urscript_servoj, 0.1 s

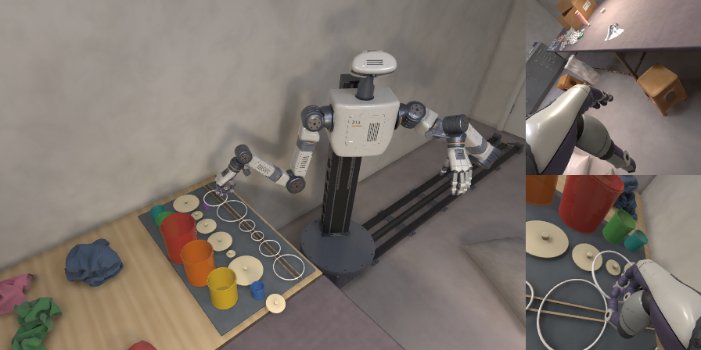R joints 5 10 77 123 2 -97 -6, 196 -636 113, 0 0 -100, 32 -95 0, 0, tips 17 38 107, 19 52 108, 6 45 63, -10 42 57, -22 41 52. L joints 55 53 -23 135 64 -113 53, 441 250 342, 0 0 -100, -100 0 0, 96, tips 15 12 123, 21 -106 124, 4 -106 125, -13 -107 122, -28 -104 102. Torso joints 680. Base. Camera 1499 -494 1253, -78 2 -62, 4 100 -2
servoj([0.0825, 0.1724, 1.3405, 2.1515, 0.0286, -1.6978, -0.1025]) # right
rq_move(255) # right
set_thumb([0.017, 0.038, 0.107]) # right
set_index([0.019, 0.052, 0.108]) # right
set_middle([0.006, 0.045, 0.063]) # right
set_ring([-0.010, 0.042, 0.057]) # right
set_little([-0.022, 0.041, 0.052]) # right
servoj([0.9653, 0.9294, -0.4068, 2.3594, 1.1089, -1.9763, 0.9269]) # left
rq_move(0) # left
set_thumb([0.015, 0.012, 0.123]) # left
set_index([0.021, -0.106, 0.124]) # left
set_middle([0.004, -0.106, 0.125]) # left
set_ring([-0.013, -0.107, 0.122]) # left
set_little([-0.028, -0.104, 0.102]) # left
set_torso([0.680])
set_base([0.000, 0.000, 0.0000])

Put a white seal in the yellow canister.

servoj([0.1653, 0.2183, 1.2095, 2.1252, -0.0378, -1.7486, -0.0754]) # right
set_thumb([0.018, 0.043, 0.104]) # right
set_index([0.020, 0.048, 0.105]) # right
set_ring([-0.011, 0.042, 0.057]) # right
set_little([-0.021, 0.041, 0.052]) # right
servoj([0.9665, 0.9289, -0.4065, 2.3591, 1.1100, -1.9770, 0.9272]) # left
set_base([0.000, 0.000, 0.0003])
